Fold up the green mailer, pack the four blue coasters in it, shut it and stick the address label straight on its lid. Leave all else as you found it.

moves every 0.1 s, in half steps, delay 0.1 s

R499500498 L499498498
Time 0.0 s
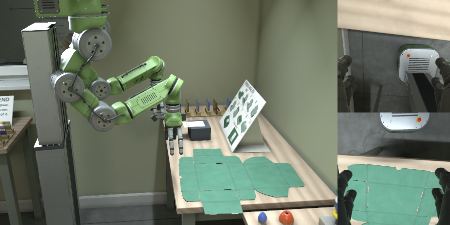C520 R503668595500600500483500599126t518426647i518574647m482574647r482426647e437623560 L482668691500600500517500401126t518574647i518426647m482426647r482574647e416624656

hold
hold
R497498500 L497500500
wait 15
B497496496
B488486486
B478474475
B473468470
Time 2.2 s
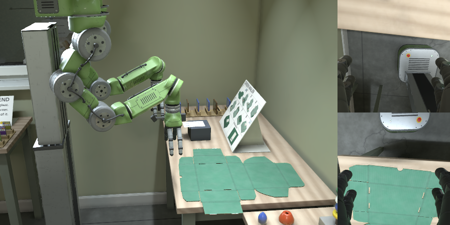C520 R502669591500600499485501599126t518426647i518574647m482574647r482426647e432623554 L483669687499600499514499401126t518574647i518426647m482426647r482574647e415624650

B476471473
B485482483
hold
hold
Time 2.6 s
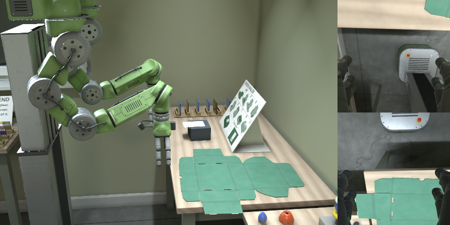C520 R491668568501600501492499600126t518426647i518574647m482574647r482426647e423623543 L479667666501600501508501400126t518574647i518426647m482426647r482574647e412624640

hold
hold
hold
hold
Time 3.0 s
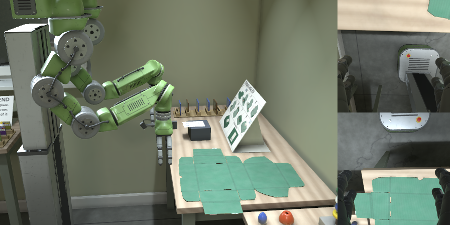C520 R494668574500600499491501600126t518426647i518574647m482574647r482426647e424623544 L482669672499600499508499400126t518574647i518426647m482426647r482574647e412624641

hold
hold
hold
hold
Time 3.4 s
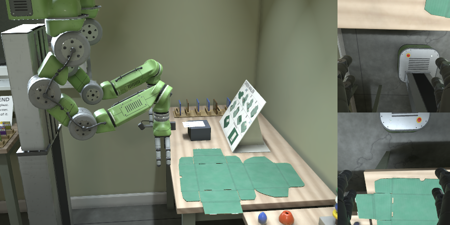C520 R493668571500600500492500600126t518426647i518574647m482574647r482426647e424623543 L480668669500600500508500400126t518574647i518426647m482426647r482574647e412624640

R501502504
R497508500e500510500 L497508500e500510500
R496522495e500524500 L496522495e500524500
R496538495e500538500 L496538495e500538500
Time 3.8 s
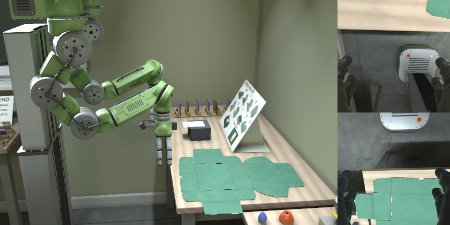C520 R493670573500600500492500600126t518426647i518574647m482574647r482426647e424625544 L481670670500600500508500400126t518574647i518426647m482426647r482574647e412626640

R499550498e500546500 L499550498e500546500
R500558500e500552500 L500556500e500552500
R500554500e499552498 L498554501e499552498
R498548501e500548500 L498548501e500548500
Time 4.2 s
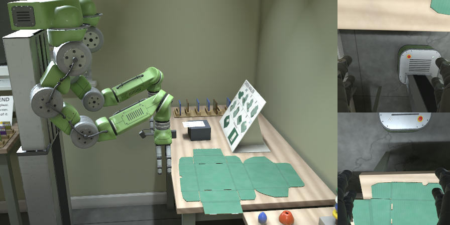C520 R493680572500600500492500600126t518426647i518574647m482574647r482426647e424635543 L481680669500600500508500400126t518574647i518426647m482426647r482574647e412636640

R497544500e500546500 L497544500e500546500
R497544500e500546500 L499542498e500546500
R499544498e500546500 L499544498e500546500
R499538498e500544500 L499540498e500544500
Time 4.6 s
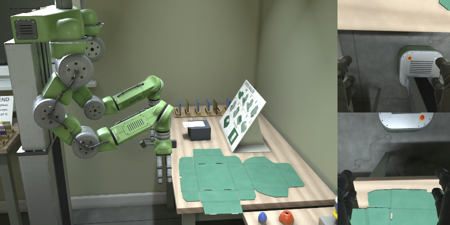C520 R493689572500600500492500600126t518426647i518574647m482574647r482426647e424643543 L481689670500600500508500400126t518574647i518426647m482426647r482574647e412643640

R499528498e501538502 L500528500e501538502
L500512500
R498504501
R497500500 L497500500
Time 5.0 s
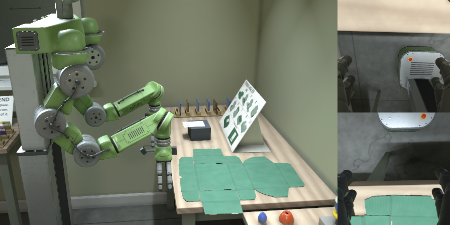C520 R493695572500600500492500600126t518426647i518574647m482574647r482426647e424650544 L481695670500600500508500400126t518574647i518426647m482426647r482574647e412650640

hold
hold
R542496497502500490500 L540498486499502493500t500498500i500502500m500502500r500498500
R583492495506500479500 L583498472499502486500t500492500i500508500m500508500r500492500
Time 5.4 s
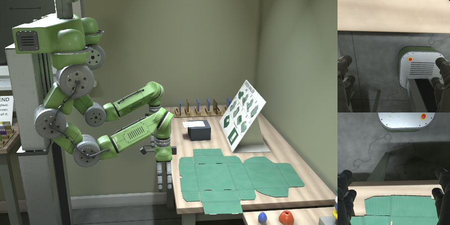C520 R494695572500600500492500600126t518426647i518574647m482574647r482426647e425650544 L481695669500600500508500400126t518574647i518426647m482426647r482574647e413651641

R607490493508500475500 L606498463496502483500t500488500i500512500m500512500r500488500
R609492492508500475500 L608498464496502483500t500489500i500511500m500511500r500489500
R607490493510500474500 L605496464496502480500t500491500i500511500m500511500r500489500
R606488491509500472500e524506501 L603496463496502480500t500494500i500511500m500511500r500489500e558512507
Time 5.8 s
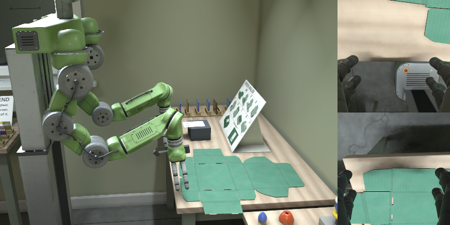C520 R516693571516599506491496600126t518426647i518574647m482574647r482426647e435653546 L503695662511599498506497400107t518561647i518439647m482439647r482561647e425651644

R603488491509500472500 L603496463496504480500t500496500i500511500m500511500r500489500
R603488491507500474500 L605496464496504480500t500495500i500511500m500511500r500489500
R607488493509500472500 L605496464496502480500t500493500i500511497m500511497r500489497
R607490493509500472500 L605496464496502480500t500492500i500511493m500511493r500489493
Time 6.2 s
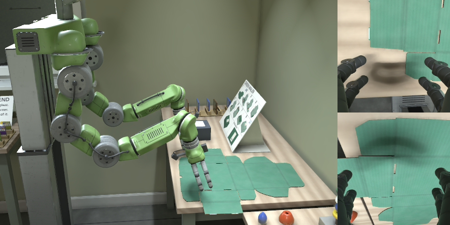C520 R535691570531594511490492599126t518426647i518574647m482574647r482426647e443652547 L522694656522597496504495400090t518556647i518450647m482450647r482550647e434652645

R606490491509500472500 L605496464498502478500t500492499i500512487m500512487r500488487
R605488490509500472500 L605496464498502478500t500491497i500511486m500511486r500489486
R605488493509502472500 L605496464496502480500t500491493i500504493m500504493r500496493
R599490492507502474500 L605496464496504480500t500491491i500503496m500503496r500497496
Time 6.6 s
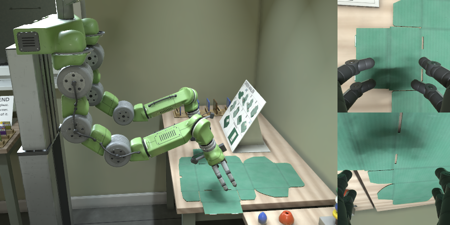C520 R557689569547587517488488599126t518426647i518574647m482574647r482426647e453652547 L544694648535594493502493400063t518545646i518466635m482466635r482534635e447650645

R563494495503500482500 L603496465496504480500t500490487
R523496497502500490500 L603498465498502478500t500491495i500504498m500504498r500496498
L603496465498502478500t500492501i500512495m500512495r500488495
L602496464496502480500t500503502i500500499m500500499r500500499
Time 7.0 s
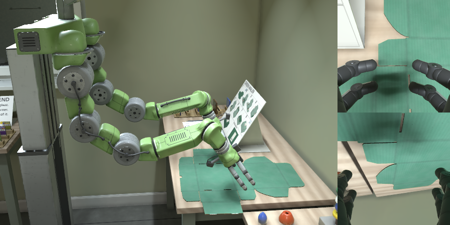C520 R572688568557580519487486598126t518426647i518574647m482574647r482426647e460650547 L566693641546588491498490400048t518533634i518469631m482469631r482531631e460646643

L605494464496502480500t500500495
R500500500 L599496466498502481500t500501494i500494502m500494502r500506502
L563498480500502487500t500499496
Re506510501 L522498492e520482496
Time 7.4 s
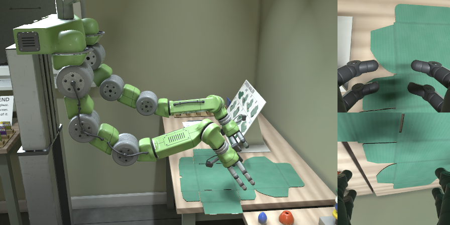C520 R571688568557580519487486598126t518426647i518574647m482574647r482426647e459651547 L590693633557581488495489401046t518531631i518470630m482470630r482530630e477635641

Re506508501 Le500506500
hold
hold
R504526502 L503532500499500498500
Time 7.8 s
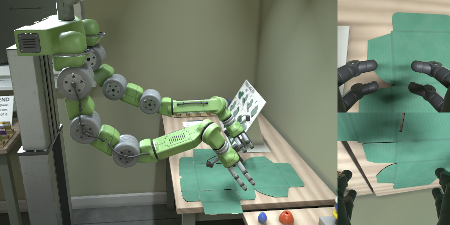C520 R571688568557580519487486598126t518426647i518574647m482574647r482426647e459652547 L591693633558580488495489401046t518532631i518469631m482469631r482531631e477636641

R511554501 L508564501
R510564500 L506572501
R504552499 L500554500
R496540498 L487538500
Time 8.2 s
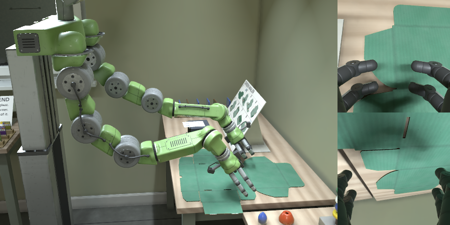C520 R573698568557580519487486598126t518426647i518574647m482574647r482426647e460653547 L592704633559580487494488401046t518532631i518469631m482469631r482531631e480634641

R487528500 L480522501
R477516500 L482508499
R474506500
R482502499498500501500
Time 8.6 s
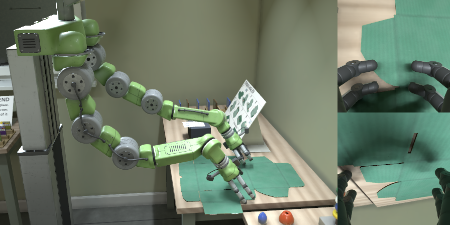C520 R571703568558579519487486598126t518425646i518574647m482574647r482426647e457655547 L590708633559580488494489401046t518532631i518469631m482469630r482531631e478636641

R493500501
hold
hold
hold
